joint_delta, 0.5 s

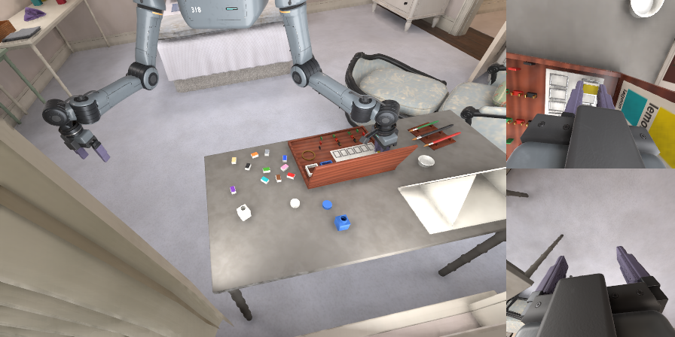R joints 22 13 7 77 41 -105 -51, 519 -439 167, 0 0 -100, 0 -100 0, 94. L joints -3 9 50 83 28 -82 38, 219 664 54, -9 20 -98, 91 42 0, 29. Torso joints 548. Base. Camera 992 375 789, -62 -22 -75, -23 97 -9

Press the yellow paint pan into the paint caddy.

L508497507481494519499490 B500500500
